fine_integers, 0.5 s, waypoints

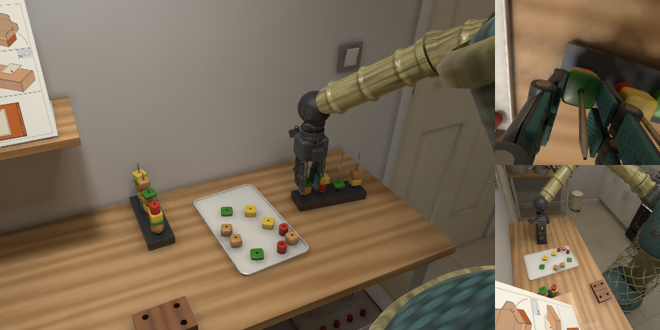R 816 -402 89, 0 0 -100, -23 -97 0, 32. Base. Camera 30 260 814, 72 -42 -55, -50 -86 1
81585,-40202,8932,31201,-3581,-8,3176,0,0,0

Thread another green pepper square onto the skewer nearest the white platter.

81585,-40202,8732,31207,-3588,39,2998,37,1,2
